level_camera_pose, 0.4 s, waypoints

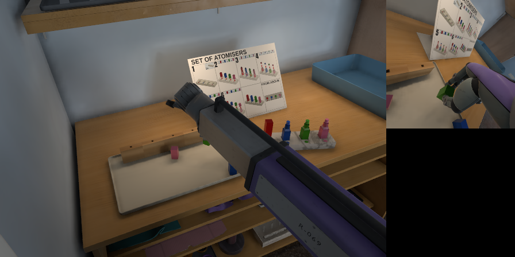R 23 561 765, 0 100 -1, 58 0 81, 19, tips 15 29 122, 24 62 123, 6 63 122, -8 28 66, -17 30 57. Base. Camera 1466, -3 57 82, 100 5 0
R506640441500600499558500581019t500500500i500500500m500500500r500500500l500500500 B500500500

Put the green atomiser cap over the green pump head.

R527625445500600500544500590004t503523491i498489497m500490495r500500497l500501500
